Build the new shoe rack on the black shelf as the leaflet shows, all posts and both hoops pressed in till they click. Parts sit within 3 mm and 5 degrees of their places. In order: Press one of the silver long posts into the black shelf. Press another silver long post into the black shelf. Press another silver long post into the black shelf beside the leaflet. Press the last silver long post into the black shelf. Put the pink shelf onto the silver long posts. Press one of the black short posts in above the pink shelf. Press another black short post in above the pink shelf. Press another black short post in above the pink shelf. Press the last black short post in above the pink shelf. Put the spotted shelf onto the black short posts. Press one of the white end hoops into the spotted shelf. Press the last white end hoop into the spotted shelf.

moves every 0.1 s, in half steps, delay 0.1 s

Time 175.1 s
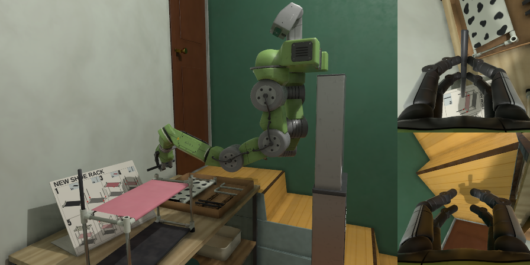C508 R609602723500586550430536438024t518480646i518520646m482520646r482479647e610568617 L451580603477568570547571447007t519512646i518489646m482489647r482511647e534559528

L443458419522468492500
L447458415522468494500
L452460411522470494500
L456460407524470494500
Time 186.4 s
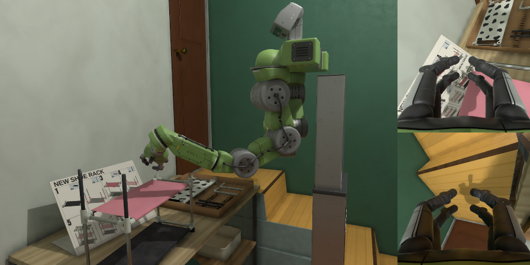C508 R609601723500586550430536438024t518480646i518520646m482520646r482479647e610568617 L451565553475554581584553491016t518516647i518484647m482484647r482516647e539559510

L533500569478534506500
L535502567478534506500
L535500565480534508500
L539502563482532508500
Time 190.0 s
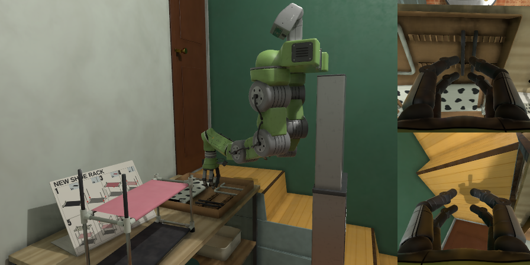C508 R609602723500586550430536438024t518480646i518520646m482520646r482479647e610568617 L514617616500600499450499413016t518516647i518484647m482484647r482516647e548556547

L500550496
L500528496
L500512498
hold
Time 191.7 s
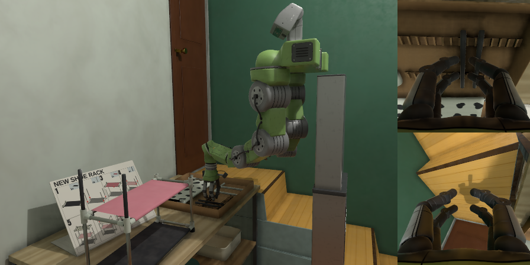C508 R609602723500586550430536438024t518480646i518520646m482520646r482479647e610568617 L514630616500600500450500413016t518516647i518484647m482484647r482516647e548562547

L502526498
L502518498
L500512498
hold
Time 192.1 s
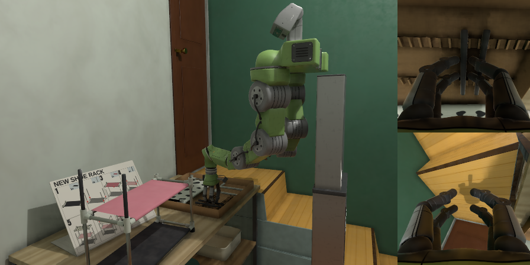C508 R609602723500586550430536438024t518480646i518520646m482520646r482479647e610568617 L514636616500600500450500413016t518516647i518484647m482484647r482516647e548563548

L500502498
hold
hold
L502502496r500502500
L502504496t500497500i500503500m500503500r500498500
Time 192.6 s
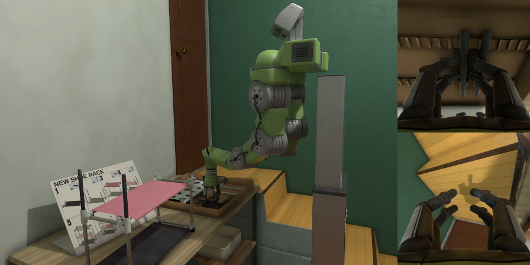C508 R609602723500586550430536438024t518480646i518520646m482520646r482479647e610568617 L514637617500600500450500413016t518516647i518484647m482484647r482515646e548563548

Lt500495500i500505500m500505500r500496500
Lt500495500m500506500
Lt500495500i500505500m500506500r500497501
Lt500498499i500503499m500503499r500499500
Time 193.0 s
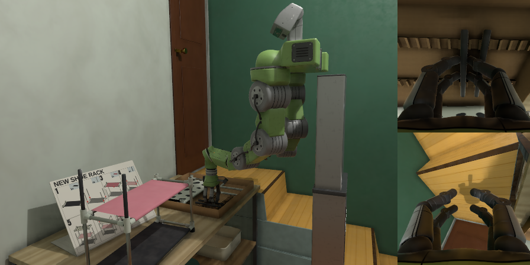C508 R609602723500586550430536438024t518480646i518520646m482520646r482479647e610568617 L514637617500600500450500413009t518512647i518487647m482487647r482512646e548563548

Lt500495497i500508496m500508496r500493497
Lt500491495i500513494m500513493r500488494
Li500513494m500514494r500487494
L500500496r500488495
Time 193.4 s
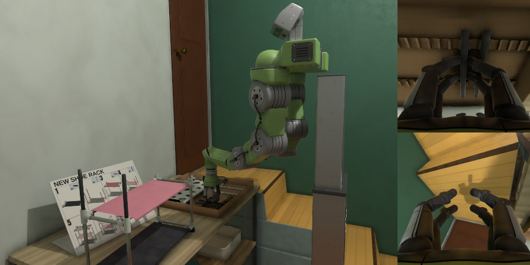C508 R609602723500586550430536438024t518480646i518520646m482520646r482479647e610568617 L514637617500600500450500413007t518511646i518488646m482488646r482511646e548563548

L500494496
L500486498
L496468498500502498500
L488452496
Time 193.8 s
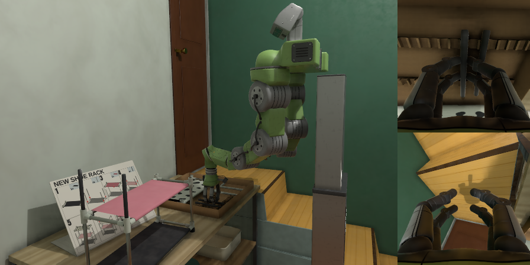C508 R609602723500586550430536438024t518480646i518520646m482520646r482479647e610568617 L514635616500600500450500413007t518511646i518488646m482488646r482511646e548563547

L470440491494504500500
L454434485490508498500
L434428481486510498500
L422426477482514496500
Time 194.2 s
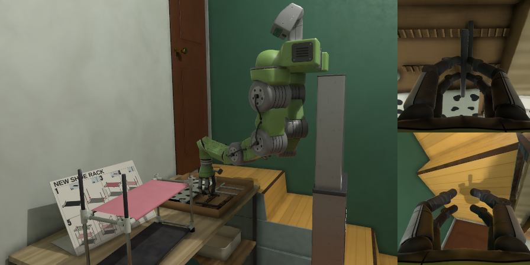C508 R609602723500586550430536438024t518480646i518520646m482520646r482479647e610568617 L507623614501600495446497416007t518511646i518488646m482488646r482511646e545559549

L418426475478516496500
L420426471474518496500
L427428469472520496500
L433430469472522496500
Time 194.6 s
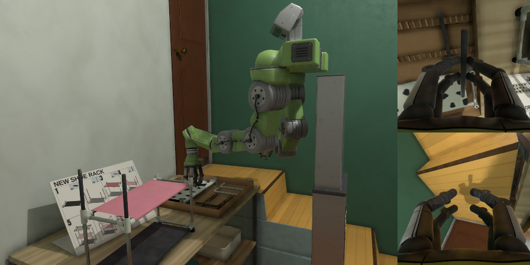C508 R609602723500586550430536438024t518480646i518520646m482520646r482479647e610568617 L490608609503598479436486424007t518511646i518488646m482488646r482511646e534547557

L439434469470524495500
L445438469470524497500
L450444471468524497500
L456448471468524495500
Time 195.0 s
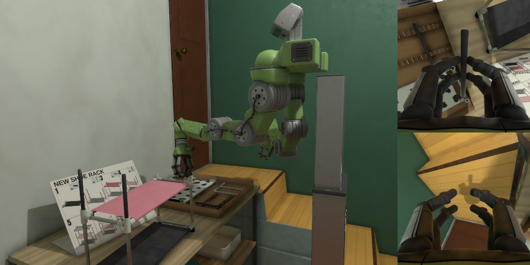C508 R609602723500586550430536438024t518480646i518520646m482520646r482479647e610568617 L477594602501591459424473440007t518511646i518488646m482488646r482511646e524534566

L460452471470524495500
L464454471470524495500
L468458471470524495500
L472458474470524495500
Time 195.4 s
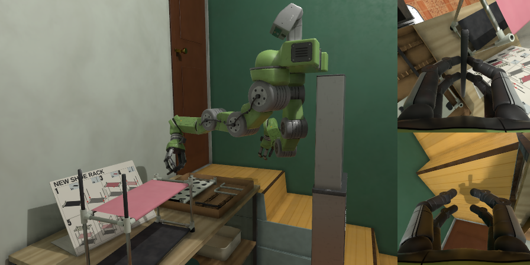C508 R609602723500586550430536438024t518480646i518520646m482520646r482479647e610568617 L468584596495580440414466462007t518511646i518488646m482488646r482511646e519524573

L474462472468524495500
L476462472468524495500
L480464472470524495500
L482466472470524495500
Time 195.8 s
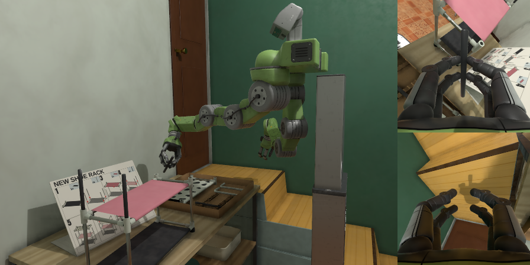C508 R609602723500586550430536438024t518480646i518520646m482520646r482479647e610568617 L462576591486564425408463485007t518511646i518488646m482488646r482511646e516520577

L483468470470524495500
L485468468470524495500
L487468468468524495500
L489470468468524495500
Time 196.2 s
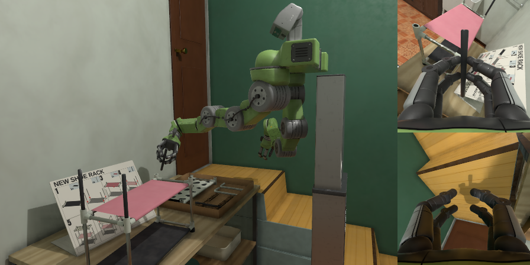C508 R609602723500586550430536438024t518480646i518520646m482520646r482479647e610568617 L458569585474548416406466509007t518511646i518488646m482488646r482511646e518522577

L489470468470524495500
L491472468468526495500e529558470
L491472468468526495500e531566467
L493472466468524495500e531566463
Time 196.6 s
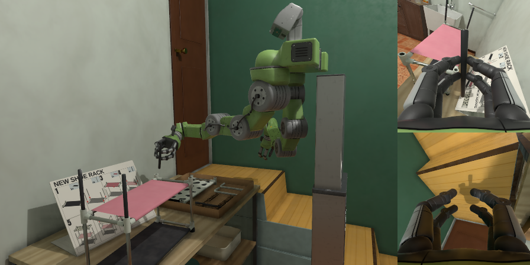C508 R609602723500586550430536438024t518480646i518520646m482520646r482479647e610568617 L454563579460530413409474533007t518511646i518488646m482488646r482511646e523530572

L495474464468524495500e531562459
L497474466468524495500
L499476466468524495500
L499480466470522495500
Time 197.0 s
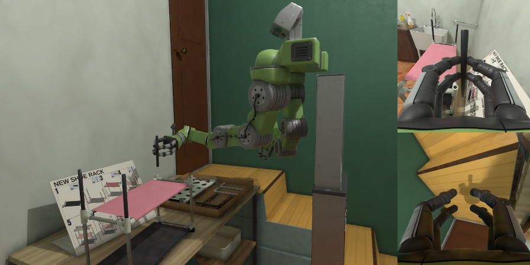C508 R609602723500586550430536438024t518480646i518520646m482520646r482479647e610568617 L453556573446513417416487552007t518511646i518488646m482488646r482511646e530542563

L499486470476518498500
L498494476480514500500
L500504486488510500500
L500508492494506500500
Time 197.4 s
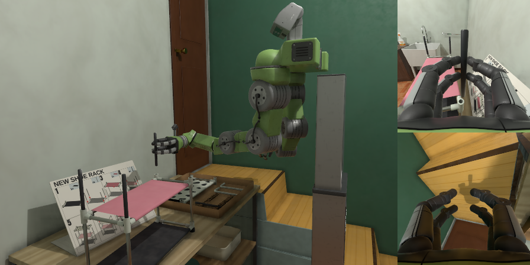C508 R609601723500586550430536438024t518480646i518520646m482520646r482479647e610568617 L452554568436501423423499564007t518511646i518488646m482488646r482511646e536547554

L502506496498502500500
hold
hold
hold
hold
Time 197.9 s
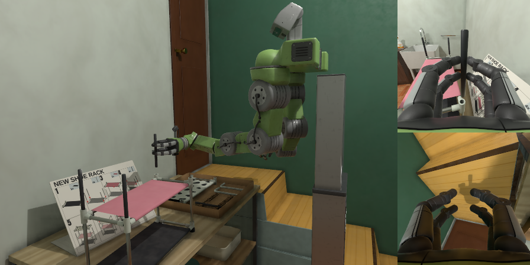C508 R609602723500586550430536438024t518480646i518520646m482520646r482479647e610568617 L452555568435500424424500565007t518511646i518488646m482488646r482511646e537549552

hold
L500500496t500492497i500512495r500487494
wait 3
L500508494
L500518490
L500526490
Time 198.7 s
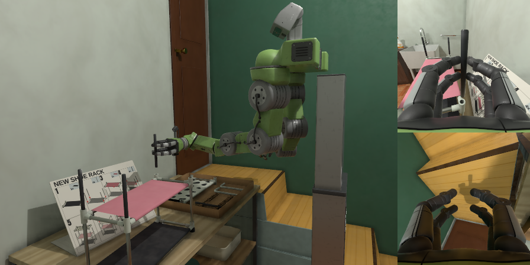C508 R609602723500586550430536438024t518480646i518520646m482520646r482479647e610568617 L452556567435500424424499565007t518511646i518488646m482488646r482511646e537549552

L500528492
L500524496
L500518498
L502516498
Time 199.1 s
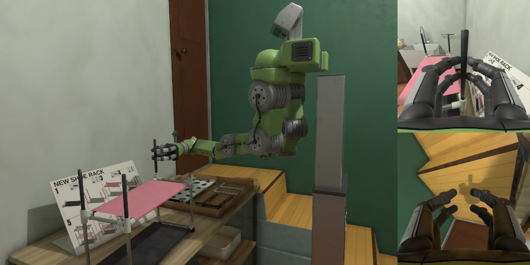C508 R609602723500586550430536438024t518480646i518520646m482520646r482479647e610568617 L452561566435500424424500565007t518511646i518488646m482488646r482511646e537550552

L502514496502500500500
L502514496
L500512496
hold
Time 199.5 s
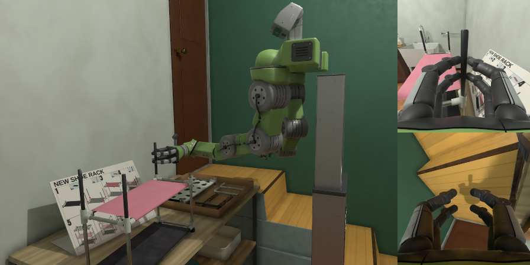C508 R609602723500586550430536438024t518480646i518520646m482520646r482479647e610568617 L452565566435500424424499565007t518511646i518488646m482488646r482511646e537551552

hold
L502500498
hold
Lt500488495i500516493m500518492r500483492
L502506496t500478488i500531482m500532480r500468480
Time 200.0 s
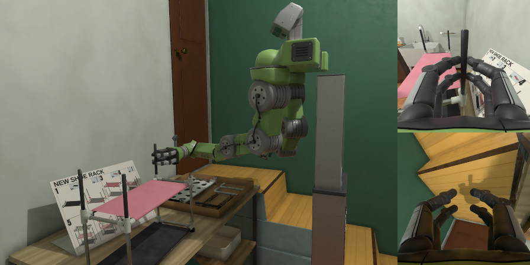C508 R609602723500586550430536438024t518480646i518520646m482520646r482479647e610568617 L452566566435500424424499565007t518511646i518488646m482488646r482511646e536551552

L502514496t500467478i500544466m500545464r500456465
L502524498i500545465m500546463r500455464
L502528498m500545464
L502530498i500542468m500544466
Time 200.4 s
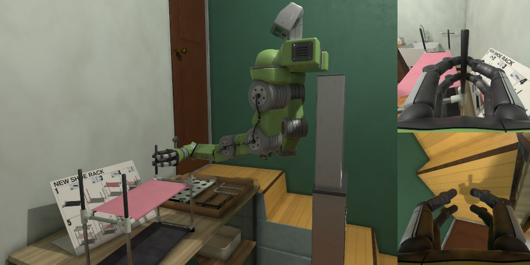C508 R609601723500586550430536438024t518480646i518520646m482520646r482479647e610568617 L451568566436500424424499564000t518506644i518495643m482494644r482506643e536552553

L502512502t500472480i500537470m500539469r500463471
L500488500
L502472496t500502503i500497504m500498504r500503504
L502468494
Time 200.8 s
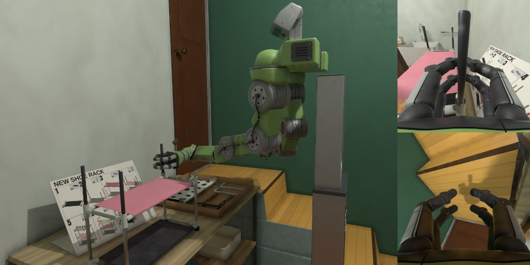C508 R609602723500587550430536438024t518480646i518520646m482520646r482479647e610568617 L452570567435500424424499565000t518505644i518496642m482495643r482504642e536552553

L500474494t500501503i500498504m500500503r500502504
L500486496t501496500i500502501m500503500r500497501
Lt501489495i500514493m500516492r500486493
Lt500476485i500533478m500534477r500467478
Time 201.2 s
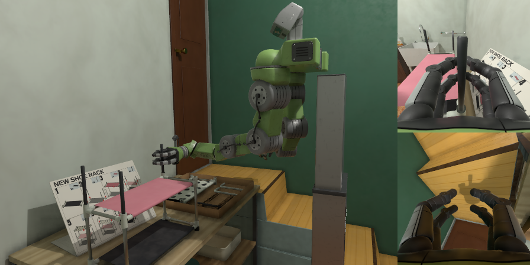C508 R609601723500586550430536438024t518480646i518520646m482520646r482479647e610568617 L452566566435500424424499565000t518507647i518493647m482494647r482507647e536551552

Lt500475485i500534477m500535476r500466477
Lt500483491i500525486m500526485r500476486
Lt500489494i500517491m500518490r500483491
Lt500494495i500512493m500512493r500488493
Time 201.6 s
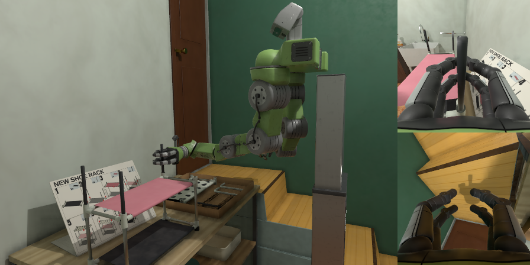C508 R609602723500586550430536438024t518480646i518520646m482520646r482479647e610568617 L452566566435500424424499565000t519505646i518495646m482496646r482505646e536551552

L504498498t500504498i500499498m500499498r500501498
L506498500t500512500i500487501m500487500r500512500
L508500502t500513501i500485502m500485501r500514501
L508500502t500510502m500488502r500511502
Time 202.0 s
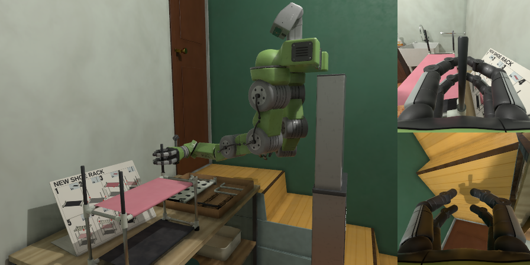C508 R609602723500586550430536438024t518480646i518520646m482520646r482479647e610568617 L452566567435500424424499565007t519513645i518490645m482490645r482511645e537551552

L508498500t500504501i500494501m500494501
L508498500t500500501i500499500m500499500
L508500502t500499500r500499500
L510500506r500499500
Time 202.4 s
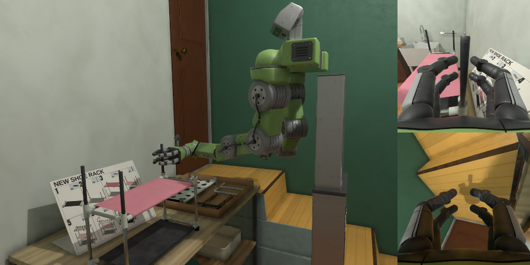C508 R609602723500586550430536438024t518480646i518520646m482520646r482479647e610568617 L454566568435500424424499565022t519519647i518481647m482481647r482519647e537552552

L514502510t500499500i500501500
L518504514t500499500m500501500
L518504516498500498500
L514504514t500499500i500501500r500499500
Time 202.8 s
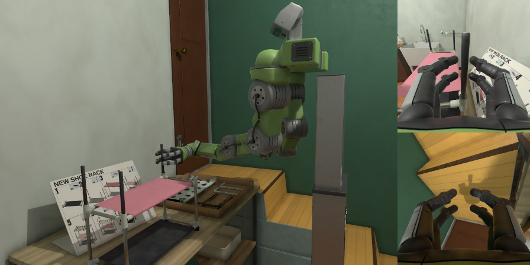C508 R609602723500586550430536438024t518480646i518520646m482520646r482479647e610568617 L457567571435500424424499565020t519518647i518482647m482482646r482518647e538552554

L512504510500500500500
L508502504
hold
hold
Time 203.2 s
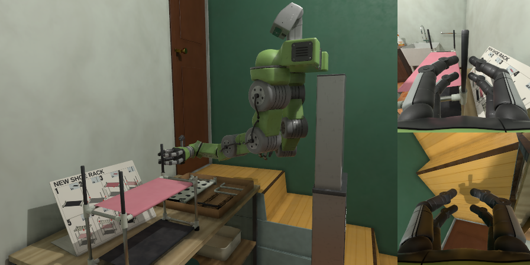C508 R609602723500586550430536438024t518480646i518520646m482520646r482479647e610568617 L459567573435500424424500565018t519517647i518483647m482483646r482517647e539552556

hold
L500498498t500497500i500503500m500502500r500497500
Lt500495500i500505500m500504500r500495500
Lt500495500i500505500m500504500r500495500
Lt500495500i500505500m500505500r500495500
Lt500495500i500505500m500505500r500495500
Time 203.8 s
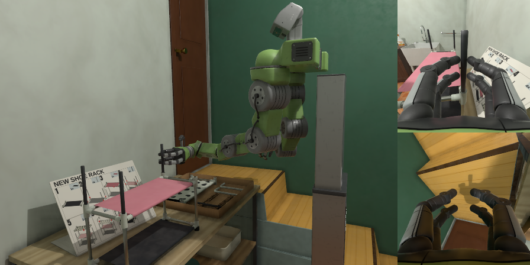C508 R609602723500586550430536438024t518480646i518520646m482520646r482479647e610568617 L459567573435500424424500565011t519513647i518486647m482485646r482513647e538552556

Lt500500499i500500499m500505500r500499500
Lt500493497i500510496m500509497r500490496
Lt500487493i500520490m500518491r500481490
Lt500481490i500527486m500525486r500473485
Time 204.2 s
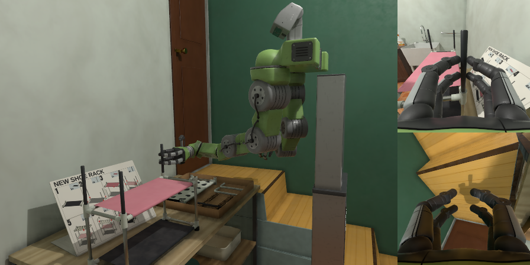C508 R609602723500586550430536438024t518480646i518520646m482520646r482479647e610568617 L459567573435500424424500565009t519512647i518487647m482488647r482512647e538552556

L500496496t500482491r500474486
L500494496
L500492498r500475487
L502492498
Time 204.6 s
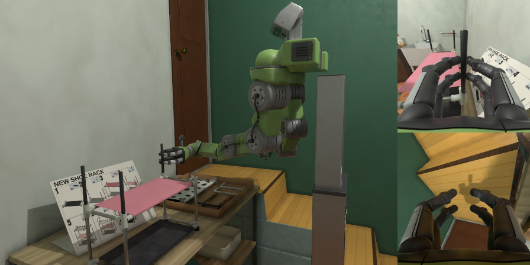C508 R609602723500586550430536438024t518480646i518520646m482520646r482479647e610568617 L458567573435500424424500565006t519510646i518489646m482489646r482511646e538552556

hold
hold
L500498496
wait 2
L502494498
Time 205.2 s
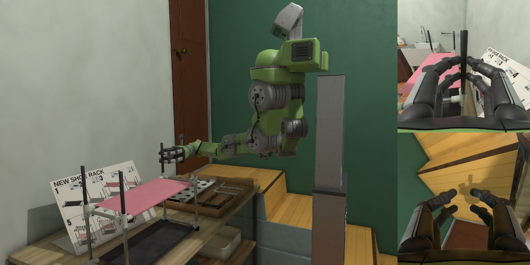C508 R609602723500586550430536438024t518480646i518520646m482520646r482479647e610568617 L458566573435500424424500565006t519510646i518489646m482489646r482511646e539551556

L502488498
L500482496
L500480496
L502484496
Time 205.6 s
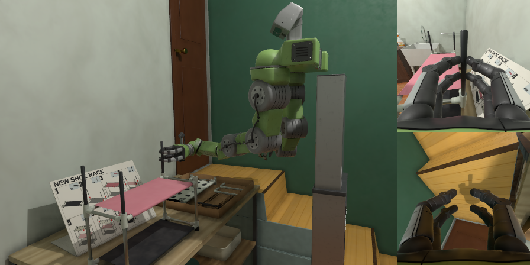C508 R609602723500586550430536438024t518480646i518520646m482520646r482479647e610568617 L458564573435500424424500565006t519510646i518489646m482489646r482511646e539551556

L502492498
L500500498
L500506498
L500512496
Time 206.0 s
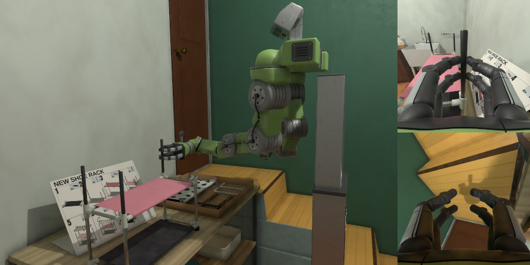C508 R609602723500586550430536438024t518480646i518520646m482520646r482479647e610568617 L458562573435500424424500565006t519510646i518489646m482489646r482511646e539550555

L502514496
L502514496
L502512498
hold
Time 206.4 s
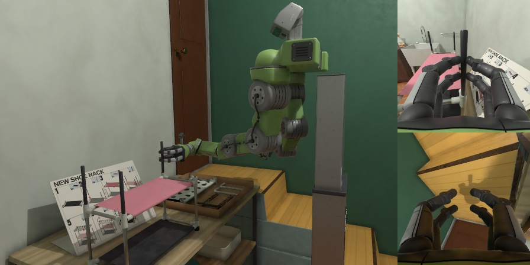C508 R609602723500586550430536438024t518480646i518520646m482520646r482479647e610568617 L459565573435500424424500565006t519510646i518489646m482489646r482511646e539551556

hold
L500498496
hold
Lt500479490i500530483m500529483r500470483
L502506498t500469481i500543469m500541469r500458469
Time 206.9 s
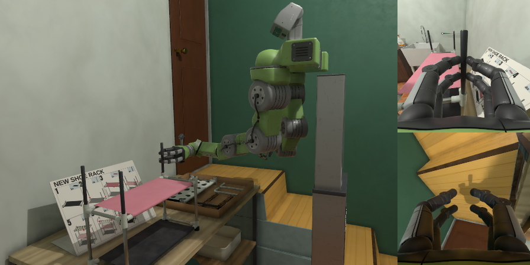C508 R609602723500586550430536438024t518480646i518520646m482520646r482479647e610568617 L458566573435500424424500565006t519510646i518489646m482489646r482511646e539551556

L502514498t500467478i500546464m500544464r500455464
L500524498m500545464
L500528496t500467477m500544464r500455464
L502530496
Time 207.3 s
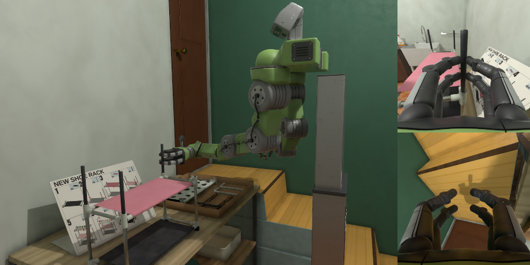C508 R609601723500586550430536438024t518480646i518520646m482520646r482479647e610568617 L458568573435499424424499565004t519510646i518489646m482489646r482510646e538552556

L500528496
L500516496
L500502496
L500492498
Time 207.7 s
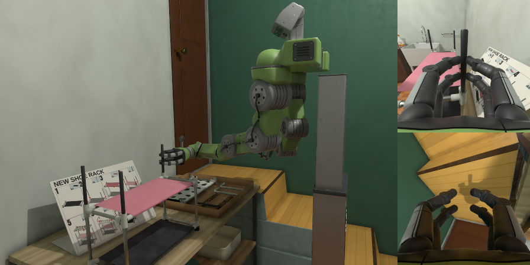C508 R610602723500586550430536438024t518480646i518520646m482520646r482479647e610568617 L459568573435499424424500565004t519510646i518489646m482489645r482510646e538552557

L500486498
L502484496
hold
hold
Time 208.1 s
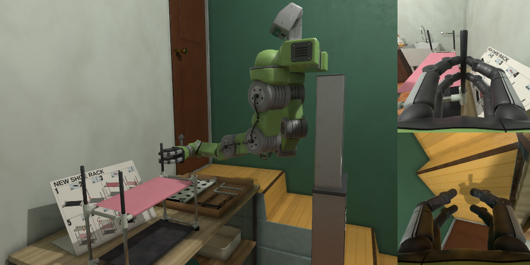C508 R609601723500586550430536438024t518480646i518520646m482520646r482479647e610568617 L458566573435500424424500565004t519509646i518489646m482489645r482510646e538551556

hold
L502506500
L502512500t500474484i500538475m500536476r500463475
L502510498t500491496i500515494m500514494r500486494
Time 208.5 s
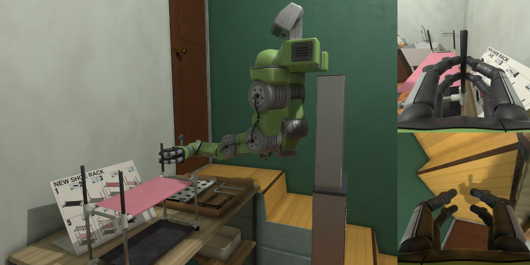C508 R609602723500586550430536438024t518480646i518520646m482520646r482479647e610568617 L458567573435500424424500565004t519509646i518489646m482489645r482510646e538551556

Lt500501500i500500501m500500501r500500501
Lt500501500i500499500m500499500r500501500
Lt500501500i500498500m500499500r500501500
Lt500501499i500498499m500499499r500501499
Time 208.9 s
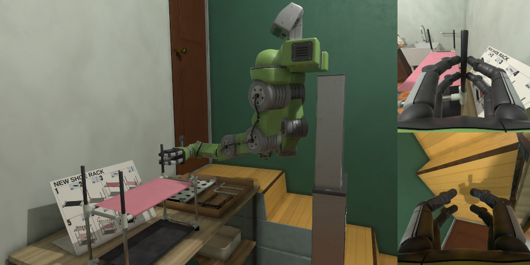C508 R609602723500586550430536438024t518480646i518520646m482520646r482479647e610568617 L459567573435500424424500565010t519513646i518487647m482487646r482513647e538552556

Lt500505499i500495499m500495499r500505499
Lt500506500i500495500m500493500r500507500
Lm500494500r500506500
Lm500497501
Lr500501500
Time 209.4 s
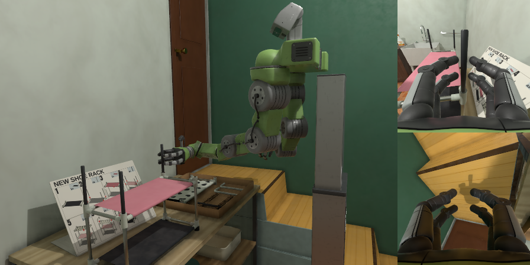C508 R609602723500586550430536438024t518480646i518520646m482520646r482479647e610568617 L458568573435500424424500565020t519518646i518482646m482481646r482518646e538552556

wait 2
L506498502
L510498510
L518500520502500500500
L521502530504500500500t500499500m500501500r500499500
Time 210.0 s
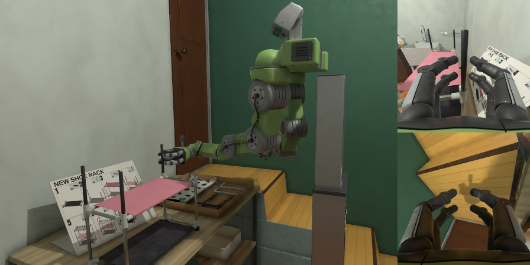C508 R609602723500586550430536438024t518480646i518520646m482520646r482479647e610568617 L459567574435500424424500565021t519519646i518482646m482480647r482519646e539552557

L517504540510498500500t500497499i500505498m500506498r500495498
L507510546518496498500t500499500i500501500m500501500r500499500
L493516544528494498500t500497499i500506498m500506498r500495498
L485524538534494499500t500501501i500498501m500498501r500502501
